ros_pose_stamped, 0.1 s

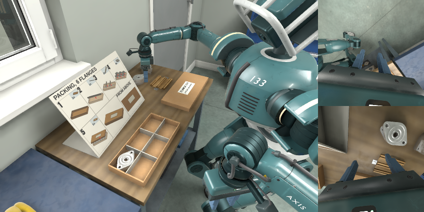R 381 -484 94, 0 1 -100, -13 -99 -1, 80. L 310 298 180, 0 0 -100, 100 0 0, 36. Base. Camera 515 496 679, -16 -76 -63, -98 21 0
right_pose: {position: {x: 0.3808, y: -0.4840, z: 0.0941}, orientation: {x: -0.998, y: 0.065, z: -0.001, w: 0.004}}
right_gripper: {position: 0.0802}
left_pose: {position: {x: 0.3104, y: 0.2982, z: 0.1803}, orientation: {x: -0.708, y: -0.706, z: 0.002, w: 0.001}}
left_gripper: {position: 0.0363}
base: {forward: 0.0000, left: 0.0000, turn_left: 0.000}

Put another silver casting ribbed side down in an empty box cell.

right_pose: {position: {x: 0.3974, y: -0.5359, z: 0.0926}, orientation: {x: -0.999, y: 0.039, z: -0.001, w: 0.005}}
left_pose: {position: {x: 0.3105, y: 0.2981, z: 0.1802}, orientation: {x: -0.708, y: -0.706, z: 0.002, w: 0.001}}
